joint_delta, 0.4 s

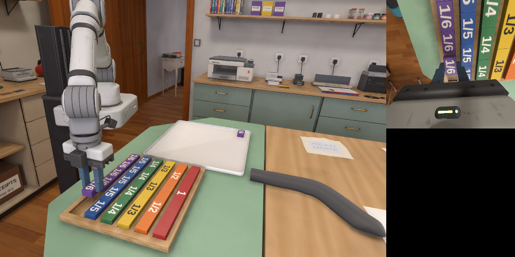R joints 70 49 81 0 51 33, 272 -598 914, 0 1 -100, 97 -23 -1, 29. Torso joints 544. Base. Camera 547 -1098 1295, -4 93 -37, 100 6 6

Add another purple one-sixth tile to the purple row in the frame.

R499516504500481501490 B500500500
